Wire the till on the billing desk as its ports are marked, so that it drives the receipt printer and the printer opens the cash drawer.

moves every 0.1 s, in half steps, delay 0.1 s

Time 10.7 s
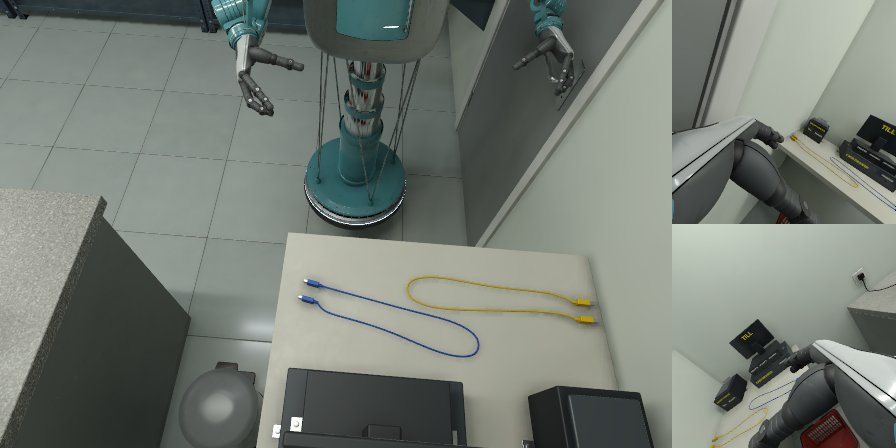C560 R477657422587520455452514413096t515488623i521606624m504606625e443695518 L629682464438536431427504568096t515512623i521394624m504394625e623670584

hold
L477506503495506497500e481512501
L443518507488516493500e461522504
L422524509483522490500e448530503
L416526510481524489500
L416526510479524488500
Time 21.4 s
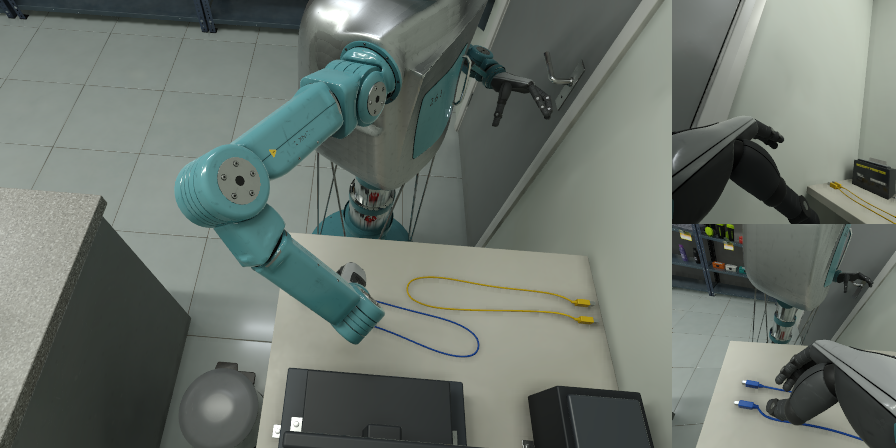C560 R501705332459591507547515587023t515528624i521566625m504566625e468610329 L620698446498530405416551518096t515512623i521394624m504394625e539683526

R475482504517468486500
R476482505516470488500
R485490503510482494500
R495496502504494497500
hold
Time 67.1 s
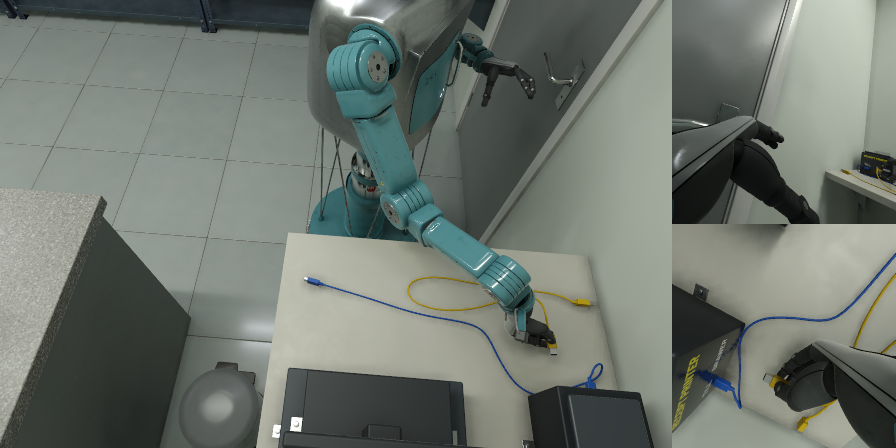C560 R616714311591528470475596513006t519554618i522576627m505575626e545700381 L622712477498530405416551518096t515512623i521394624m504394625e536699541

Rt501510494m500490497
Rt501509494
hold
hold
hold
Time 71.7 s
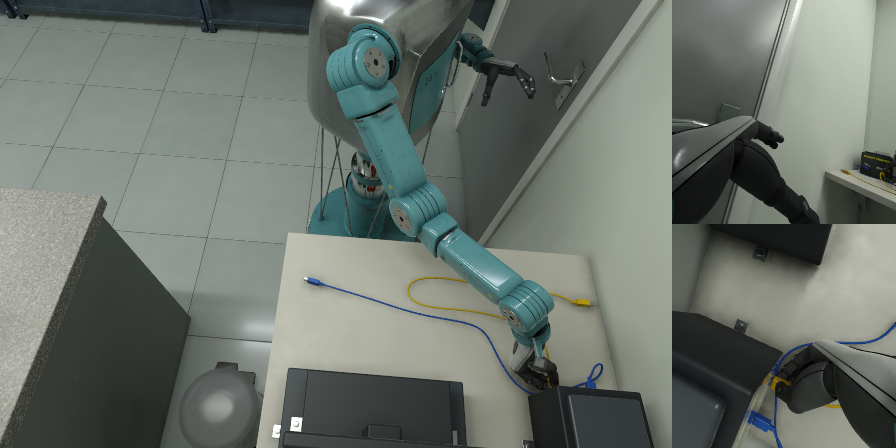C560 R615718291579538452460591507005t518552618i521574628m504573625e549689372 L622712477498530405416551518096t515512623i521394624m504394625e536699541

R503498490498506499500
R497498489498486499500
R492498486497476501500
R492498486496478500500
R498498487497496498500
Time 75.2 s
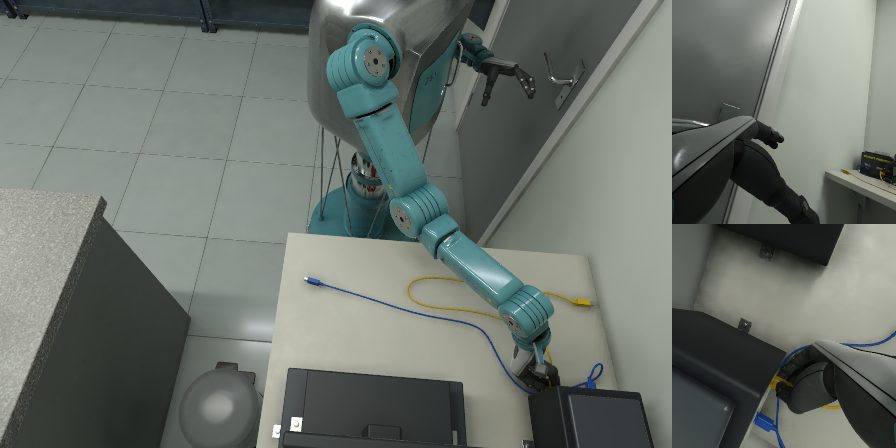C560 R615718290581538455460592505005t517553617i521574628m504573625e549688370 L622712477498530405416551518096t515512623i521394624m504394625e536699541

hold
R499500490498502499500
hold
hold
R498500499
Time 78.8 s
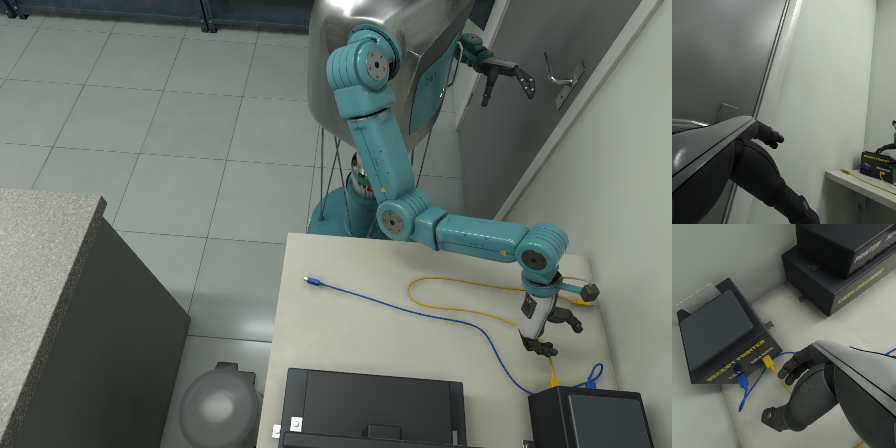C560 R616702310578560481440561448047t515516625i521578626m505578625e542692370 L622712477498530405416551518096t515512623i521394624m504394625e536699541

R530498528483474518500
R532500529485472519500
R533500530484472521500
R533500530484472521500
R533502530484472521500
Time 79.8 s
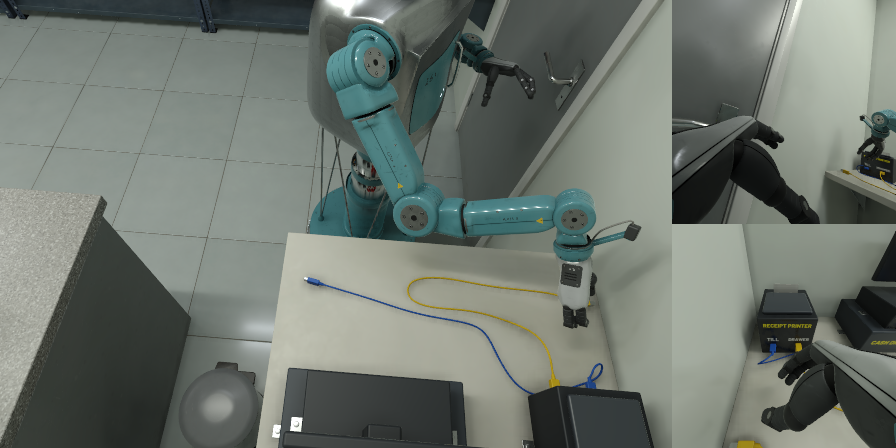C560 R632703327556582494463518409047t515516625i521578626m505578625e550687370 L622712477498530405416551518096t515512623i521394624m504394625e536699541

R533506532482474520500e516486500
R534508533484474521500
R532512529485474519500
R527528525488478516500
R519540520491482511500
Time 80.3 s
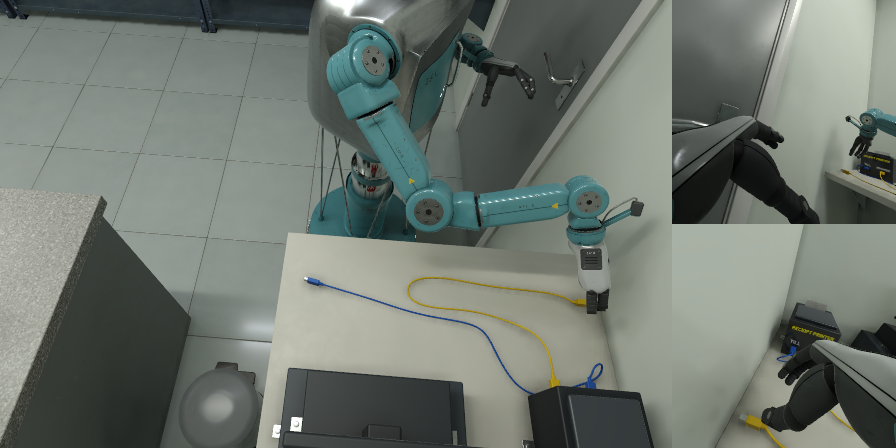C560 R641706335542591492485498401047t515516625i521578626m505578625e555685372 L622712477498530405416551518096t515512623i521394624m504394625e536699541

R510530510494490506500
R503512504
hold
R500500500
hold
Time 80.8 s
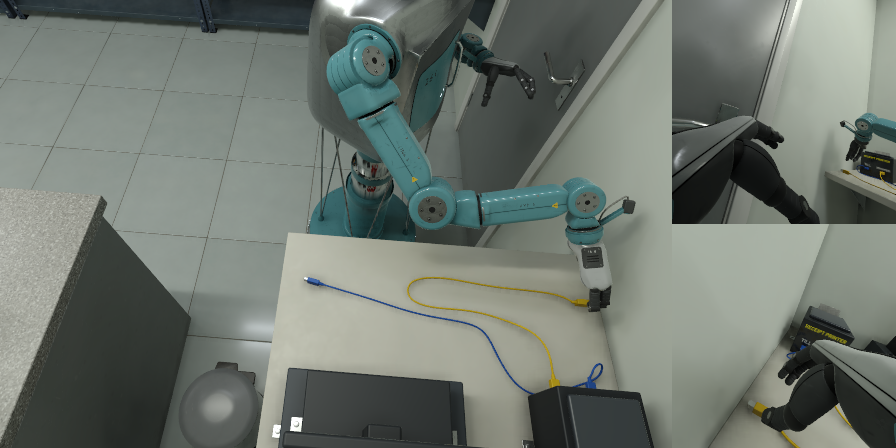C560 R642711337538592491491495401047t515516625i521578626m505578625e555686373 L622712477498530405416551518096t515512623i521394624m504394625e536699541

hold
R508538498t500507500i500494500m500494500
R518574496500498500500i500488500m500489500
R515580497t500507500i500492500
R507560499t500506500i500494500
R500536500t500501500m499500500
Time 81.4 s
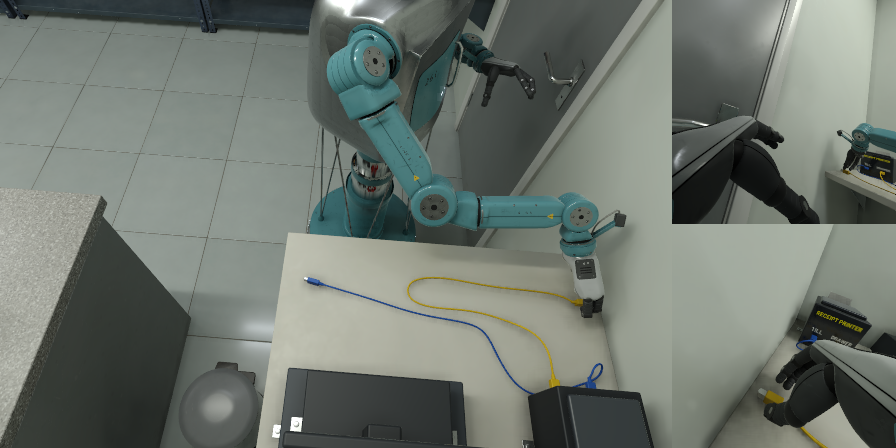C560 R645726336538592492492495400029t515523625i521568626m505567625e556688377 L622712477498530405416551518096t515512623i521394624m504394625e536699541

Rt501508498i500493498m500498499
Rt500503500i500499500m500499500
Rt500502500
hold
R500502500i500501500
Rt500503500i500496500m500498500
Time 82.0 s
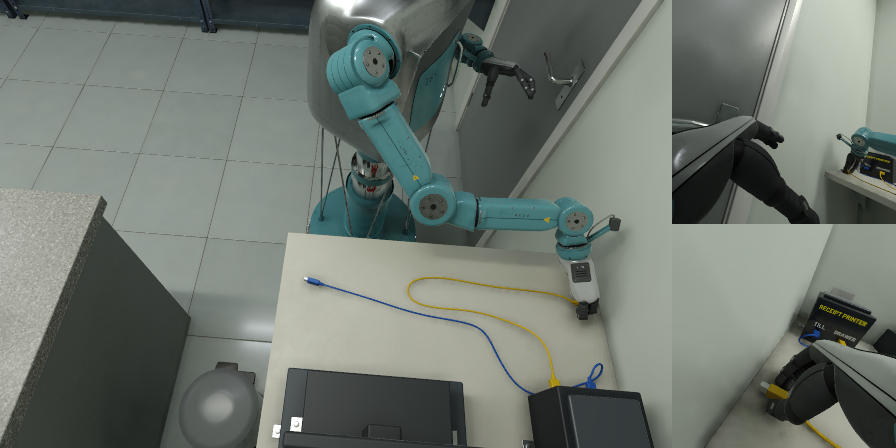C560 R645727336538592492492494401023t515528625i521566626m504566625e556689377 L622712477498530405416551518096t515512623i521394624m504394625e536699541

R501502498t500505500i500494500m500495500
Rt500505500
Rt500505500i500494500m500496501
Rt500505500i500494500m500496501
Rt500505500i500494500m500495500
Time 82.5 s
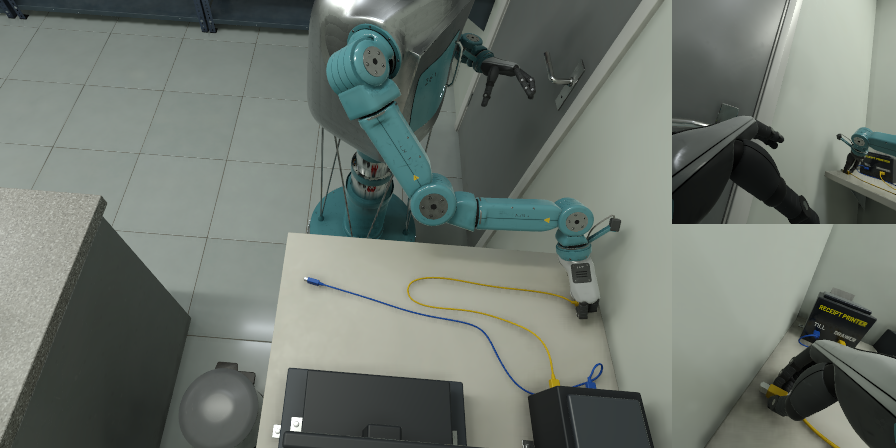C560 R645727336539592491492494401011t515533625i521558626m505560626e556689377 L622712477498530405416551518096t515512623i521394624m504394625e536699541

Rt500500499i500499499m500494499
Rt500503499i500496499m500499499
Rt501511497i499492497m500498499
R500504500t501519494i499488496m500497498
Rt502523492i499485494m500494498
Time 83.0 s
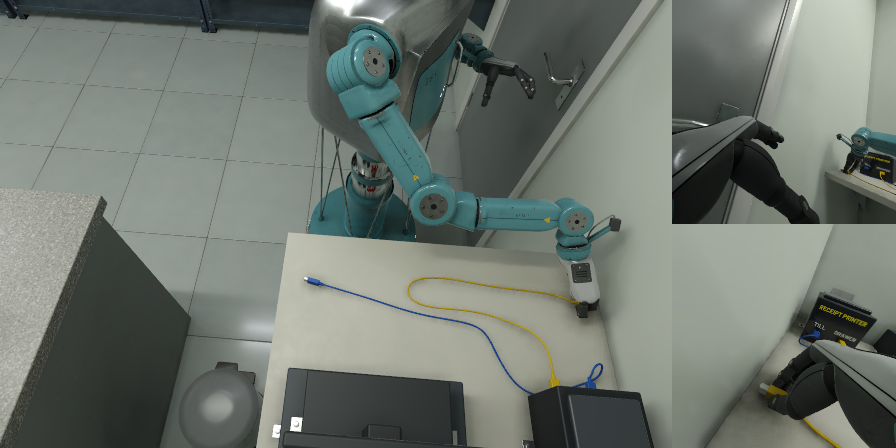C560 R645727336539592492492494401008t515534625i521557626m505558625e556689377 L622712477498530405416551518096t515512623i521394624m504394625e536699541

R500500500
R500486500t502521492
R500468500
R501448498t501515495i499488496m500496498e502484485
R500444500e504480484
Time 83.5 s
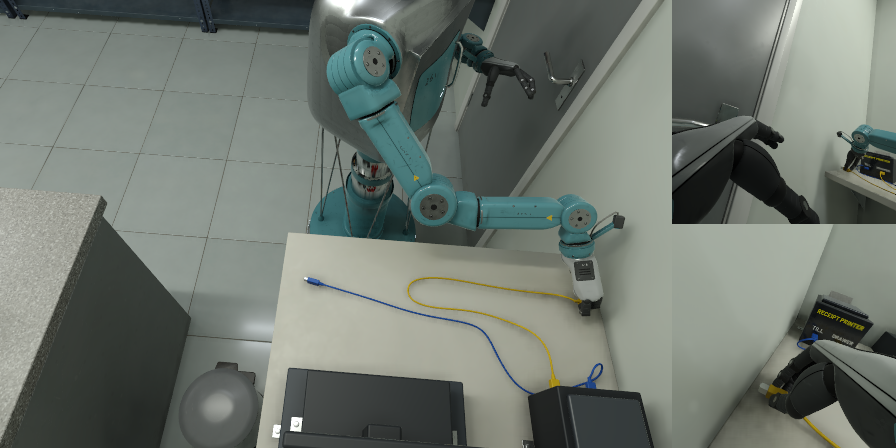C560 R645721336539592492492495401008t515535624i522557626m504559625e556687376 L622712477498530405416551518096t515512623i521394624m504394625e536699541

R500464500
R500486500t502515495
hold
hold
Rt501510498i500505501m500505500
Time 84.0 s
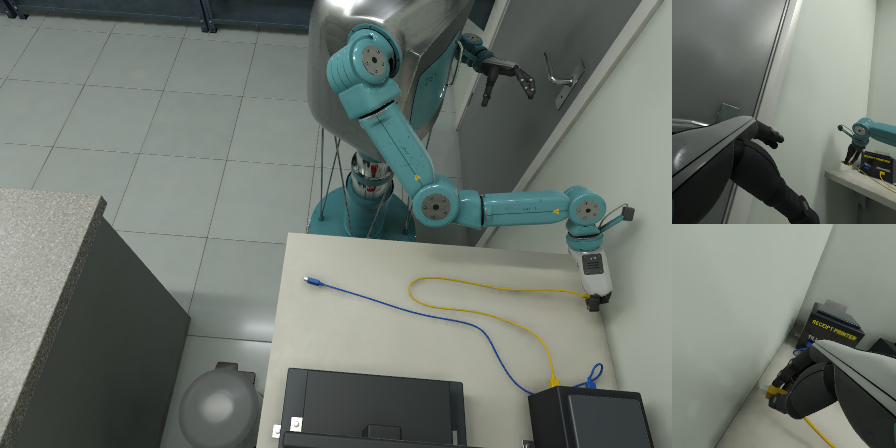C560 R645716336538592492492495401008t515535625i522557626m504559625e557685374 L622712477498530405416551518096t515512623i521394624m504394625e536698541

Rt503518493i500505500
Ri500505500m501505499
Ri500505500m501505499
Rt502512495i500500499m501505499
Rt502512495i500494498m500505498
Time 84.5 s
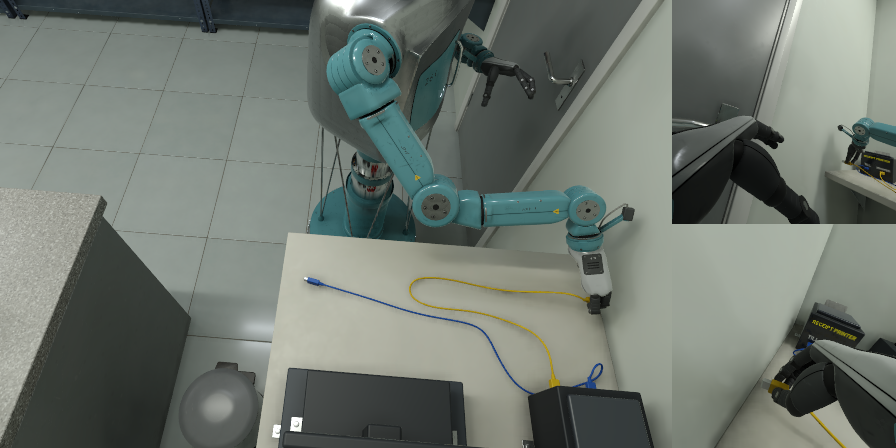C560 R645716336538592492492495401009t517546621i523569628m505570625e557685374 L622712477498530405416551518096t515512623i521394624m504394625e536698541

Rt502511495i499489498m499505499
hold
hold
Rt503511494m500495501
R496498500501502498500t503512494
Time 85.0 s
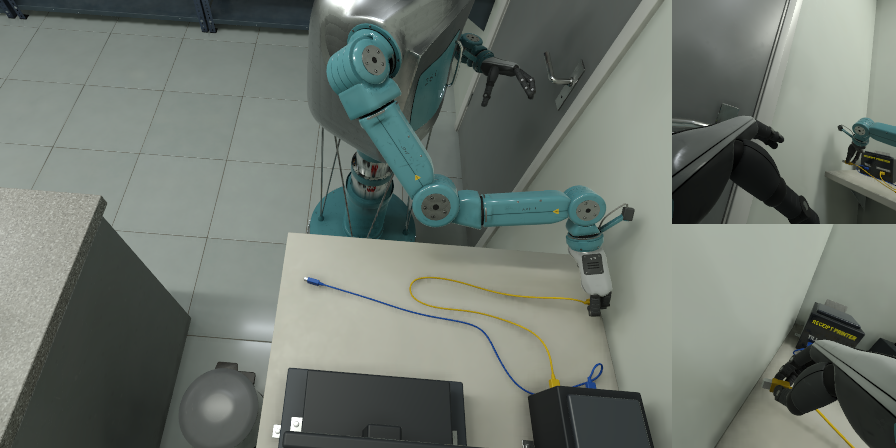C560 R645716336538592492492495401009t517548620i523569628m505575625e557685375 L622712477498530405416551518096t515512623i521394624m504394625e536698541

R468492496507510495500t503513494m500494501
R437484494515518490500t503514493m500493500
R417478492519524486500m500491499
R410476493522526485500m500490498
R407476494522528485500m500491496
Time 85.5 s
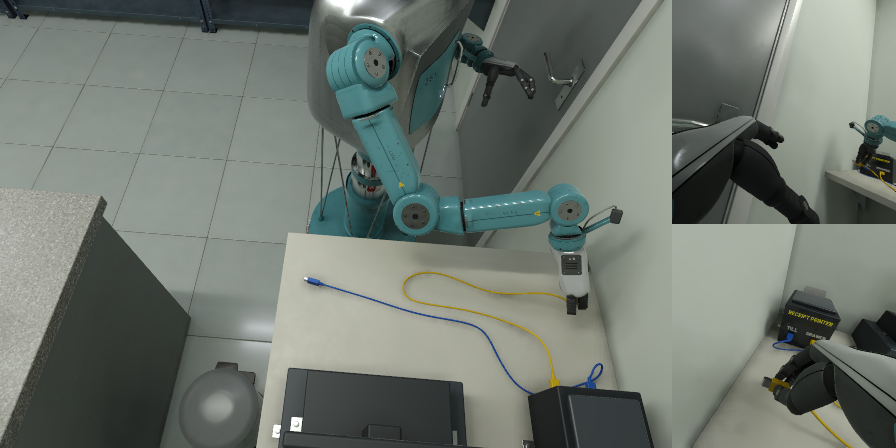C560 R629712335547588497475509404007t518547620i523569628m504570627e544691371 L622712477498530405416551518096t515512623i521394624m504394625e536698541

R407476494522528485500e438522488
R408478492522528485500e440518489
R408478492522528485500
R407480494522528485500
R407482494522528485500
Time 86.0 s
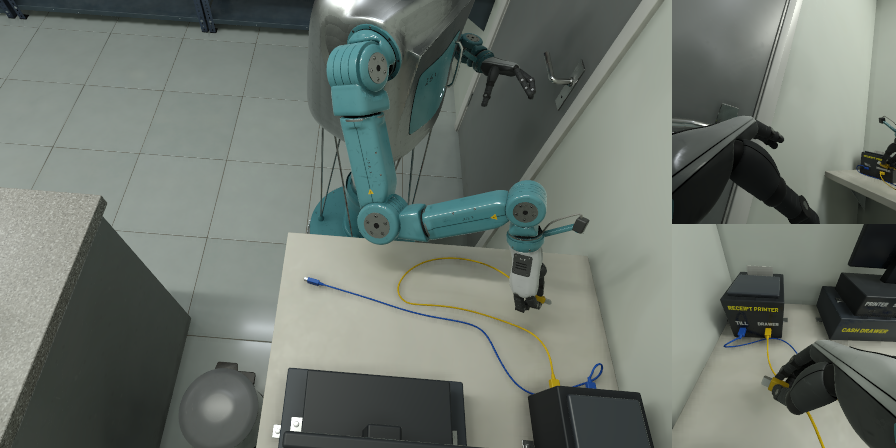C560 R605705333559581500455533417007t519547620i522570628m504569625e528697369 L622712477498530405416551518096t515512623i521394624m504394625e536699541

R408484492522528485500
R408486492522526485500
R408488492522526485500e442508506
R406492491521528487500e425496495
R407496489521528487500e420492496
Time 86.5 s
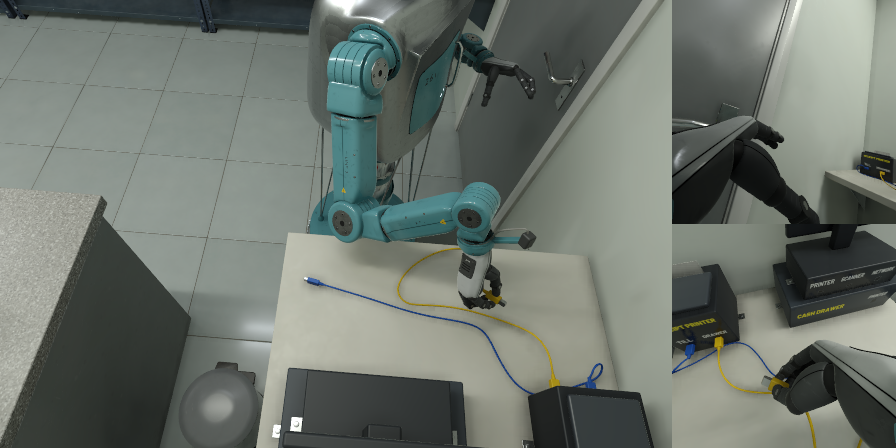C560 R580701330570571499443555439007t519547620i522570628m504569625e512700371 L622712477498530405416551518096t515512623i521394624m504394625e536699541

R409500490522526485500e421494506
R409504490522526485500e415492512
R407508489522528485500e409486515
R408510488522528485500e406480521
R408512488522526485500e408478529
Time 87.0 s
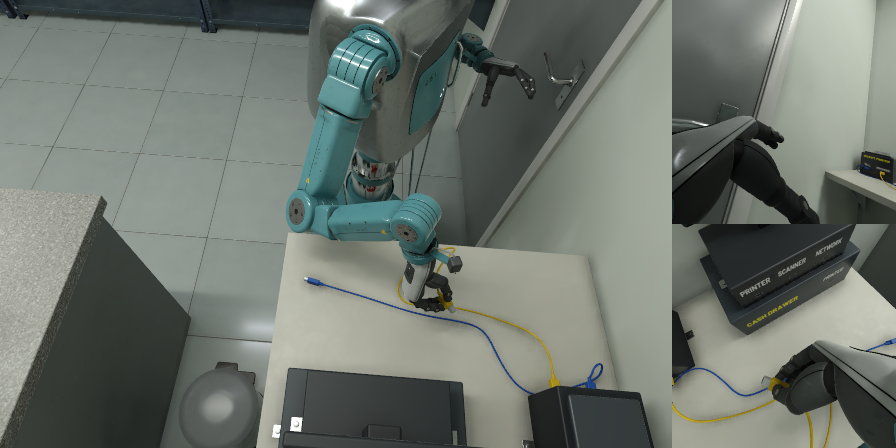C560 R556702327579561494441573467007t519547620i522570628m504569625e488697375 L622712477498530405416551518096t515512623i521394624m504394625e536699541

R408516488521526487500e413476536
R410520489521528487500e420474540
R411520487522528485500e430476543
R411520487520526484500e452490544
R409522486519526486500e462496543
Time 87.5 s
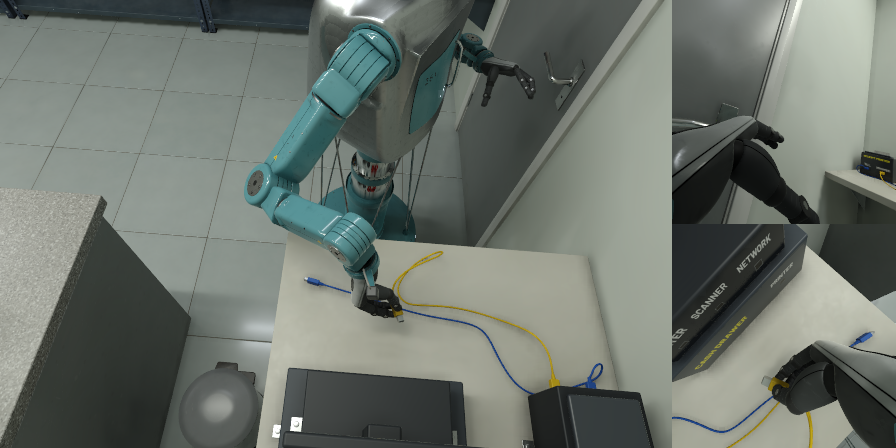C560 R532707323584551485448585498007t519547620i522570628m504569625e469692386 L622712477498530405416551518096t515512623i521394624m504394625e536698541

R409524486521528487500e465492538
R408524488522528485500e477496533
R411524487520528484500e484500528
R415524489519526486500e477488521
R424520489518522489500e476482514
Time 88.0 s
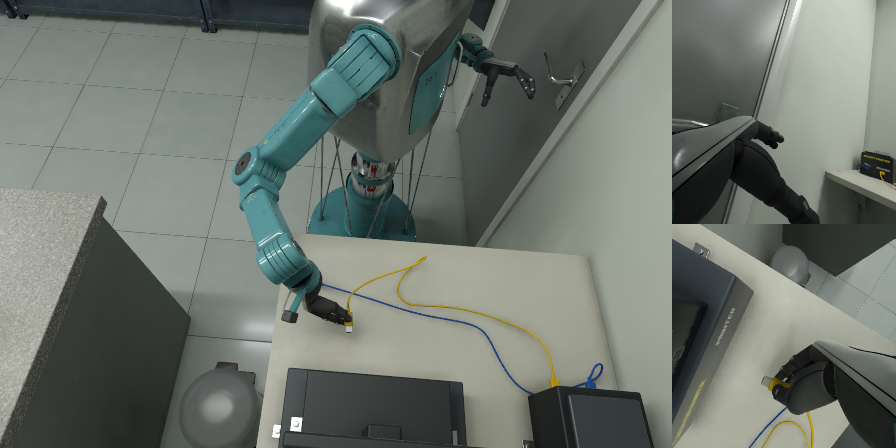C560 R508713319586543472463589526007t519547620i522570628m504569625e462690394 L622712477498530405416551518096t515512623i521394624m504394625e536699541

R452512491511514492500e487488507
R484504496
R498500499
hold
hold
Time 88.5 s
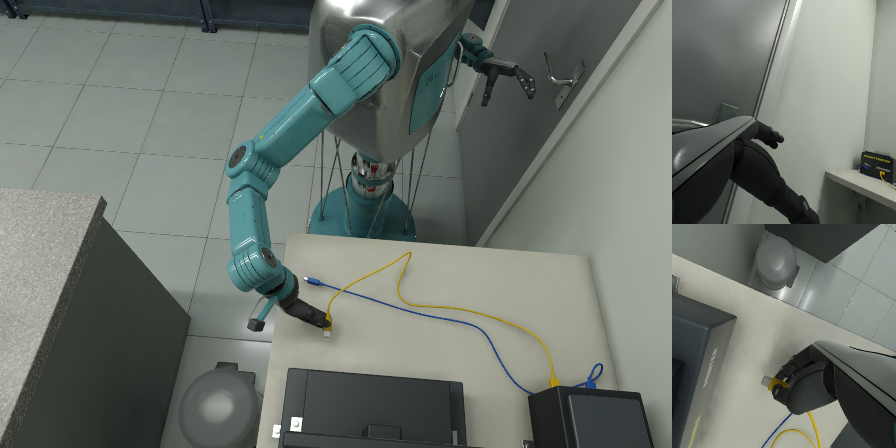C560 R502714318585542469468589533007t519547620i522570628m504569625e460689394 L622712477498530405416551518096t515512623i521394624m504394625e536699541

hold
Rt500513494i499499498m500503500
Rt502522488i498497498m500506500
Rm500507499
Rt502517491i499491498m500502499
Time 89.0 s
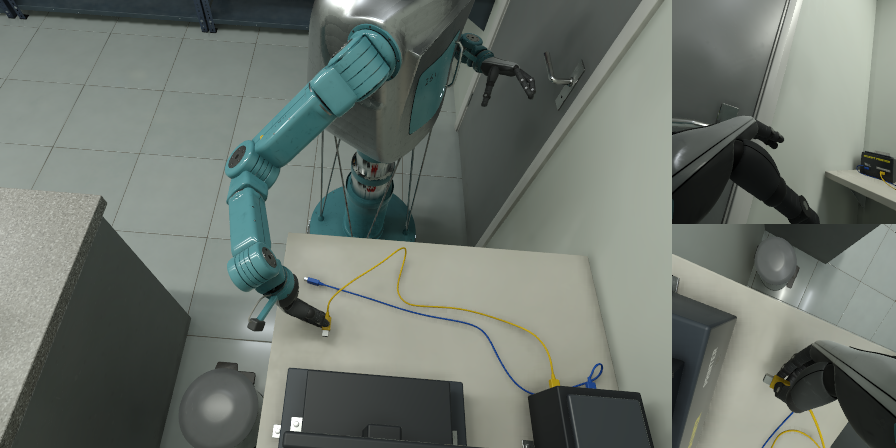C560 R502714318585542469468589533006t519555617i521576627m504576625e460689394 L622712477498530405416551518096t515512623i521394624m504394625e536699541

Rt502512493i499487498m500496499
Rt502511494m500493499
hold
hold
hold
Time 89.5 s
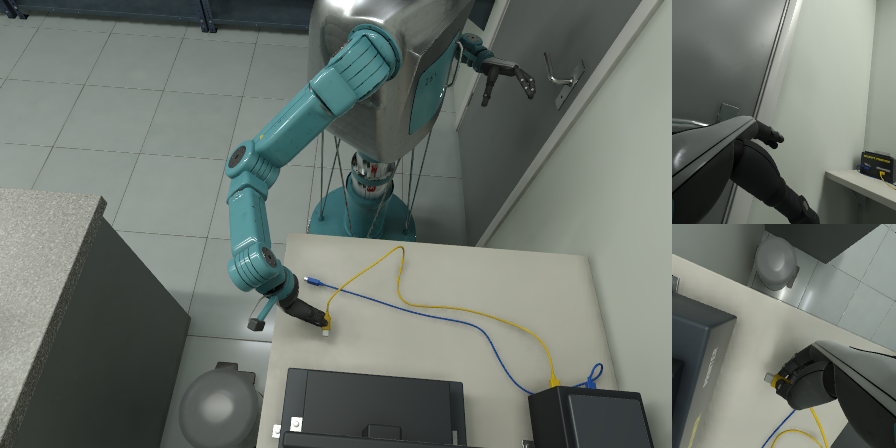C560 R502714318585542469468589533006t519555618i521576627m504576625e460689394 L622712477498530405416551518096t515512623i521394624m504394625e536699541

hold
hold
hold
R501504489488500505500
R501508478478500511500
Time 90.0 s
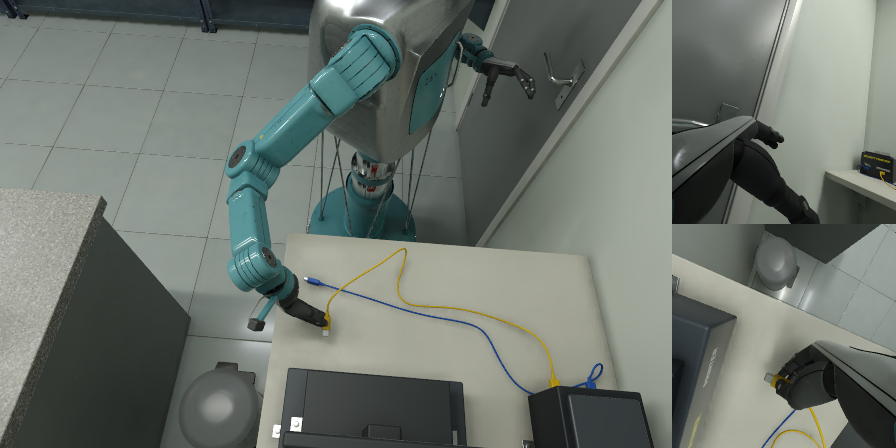C560 R502714317585542468467590530006t519555618i521576627m504576625e460689395 L622712477498530405416551518096t515512623i521394624m504394625e536699541

R502510471474502510500
R501512469474502510500
R500510463475500511500
R499508456479500509500
R498504455488502505500
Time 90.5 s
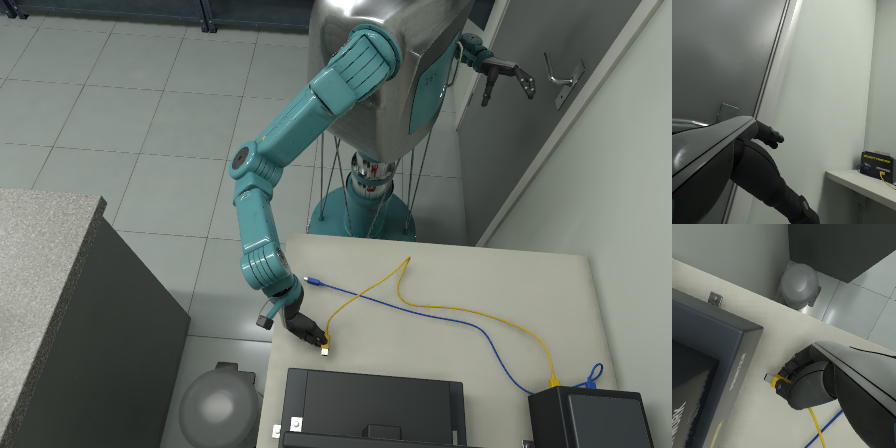C560 R502717307581541458458590509006t519555618i521576627m504576625e462691395 L622712477498530405416551518096t515512623i521394624m504394625e536699541

R498502462
R498500478
hold
hold
hold
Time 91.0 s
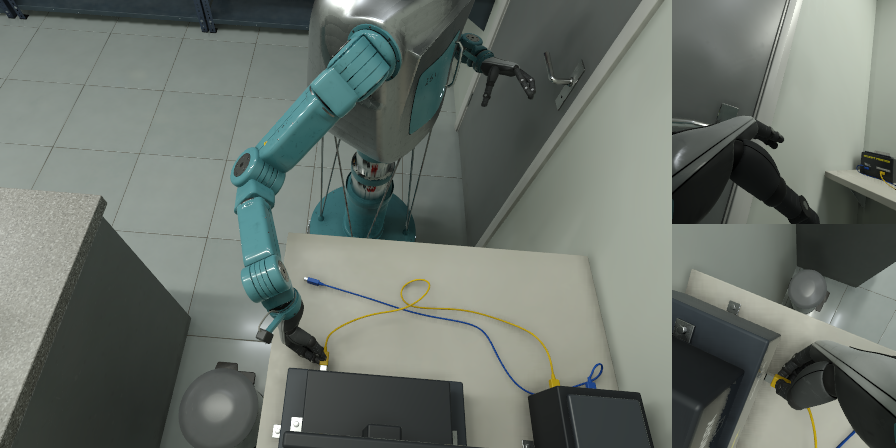C560 R501717302580541457458590508006t519555618i521576627m504576625e463690391 L622712477498530405416551518096t515512623i521394624m504394625e536699541

hold
hold
hold
hold
hold
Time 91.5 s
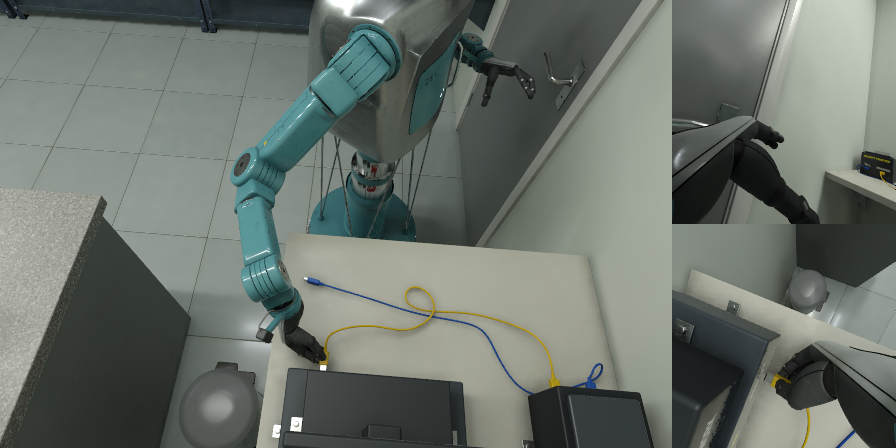C560 R501717302580541456458590508006t519555618i521576627m504576625e463690391 L622712477498530405416551518096t515512623i521394624m504394625e536699541

R499500497500496496500
R498500495501494494500
R499500493
R499500493501500498500
R499500493
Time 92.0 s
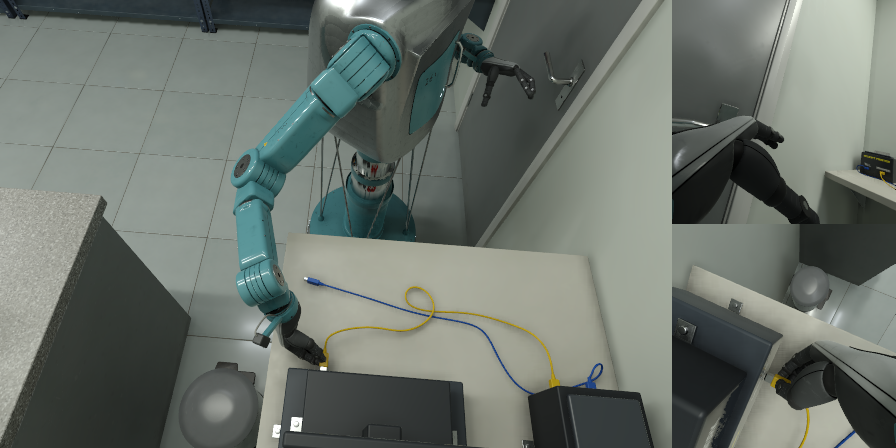C560 R501717301582539459461592508006t519555618i521576627m504576625e463690390 L622712477498530405416551518096t515512623i521394624m504394625e536699541

R499500493
R499498490
R500498488
hold
hold
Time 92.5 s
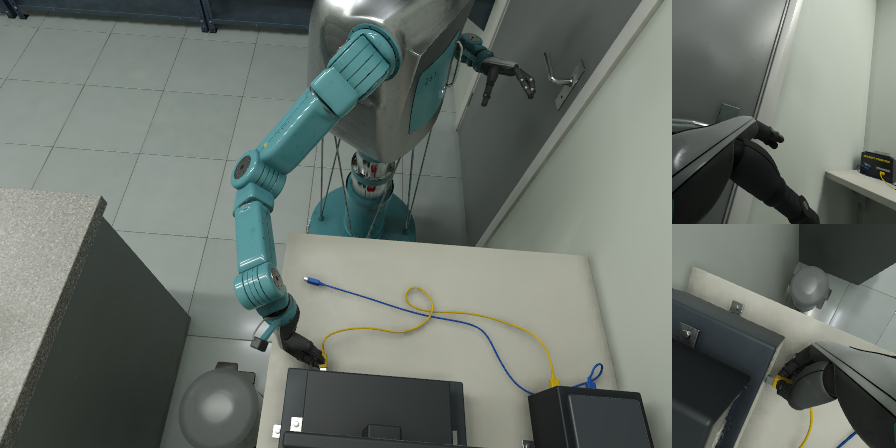C560 R501717300582539459460591509006t517556618i520577627m504576625e464689389 L622712477498530405416551518096t515512623i521394624m504394625e536699541

hold
R507498492498510499500
R510498490498518499500
R506498490496504500500
R500498488496486500500
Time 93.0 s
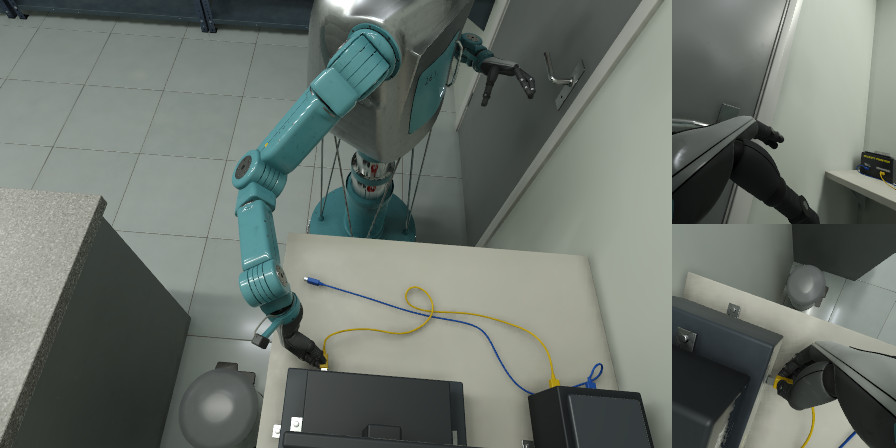C560 R501717300580539454461591511006t517556617i520577627m504577625e464690389 L622712477498530405416551518096t515512623i521394624m504394625e536699541

R496498486498476499500
R496498486498478499500
R502498488497496501500
R508498491496514500500
R512498491497524498500
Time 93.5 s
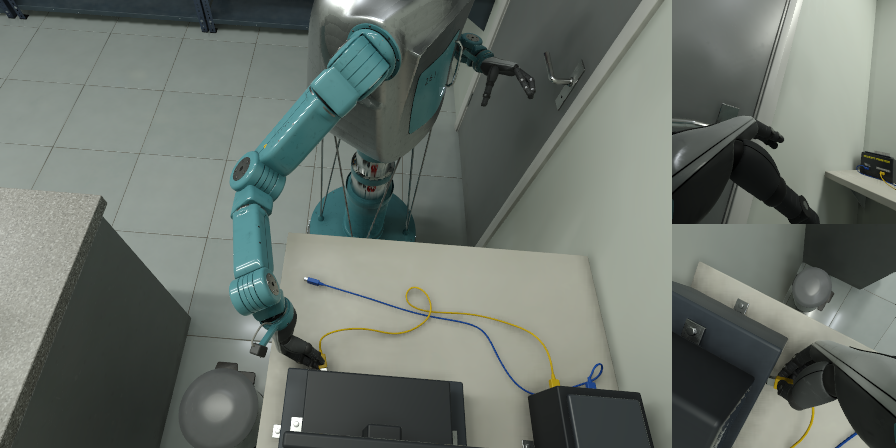C560 R501717299583540461460591508006t516556617i520577627m504577625e464689387 L622712477498530405416551518096t515512623i521394624m504394625e536699541

R510498490497522498500
R507498488497504501500
R502500485497486501500
R497500485497478498500
R497498485497478498500
